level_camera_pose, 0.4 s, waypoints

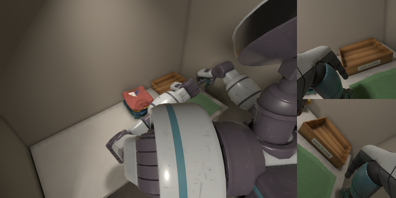R 370 802 1011, 16 96 24, -63 -9 77, 16, tips 21 33 153, 23 84 155, 9 54 93. L 187 804 890, 17 95 25, 64 9 -77, 15, tips 21 -33 153, 23 -83 155, 8 -54 93. Base. Camera 1701, -1 68 73, 100 2 0
R592701503516596524437491577016t500500500i500500500m500500500 L547701473517595525564509423015t500500500i500500500m500500500 B500500500

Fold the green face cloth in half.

R588721512520596519437498578016 L544721478522595521564502423016
